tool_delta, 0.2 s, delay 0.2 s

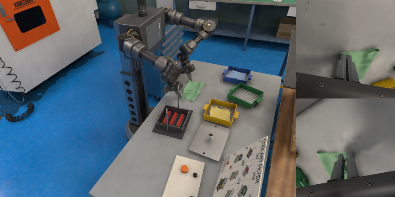R 151 1019 1223, 45 89 -7, -77 43 47, 7. L 261 1019 1419, 29 89 -34, 80 -43 -42, 2. Base. Camera 1041, -6 64 77, 100 9 0

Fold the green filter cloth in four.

R500500500500500500506 L500500500500500500512 B500500500
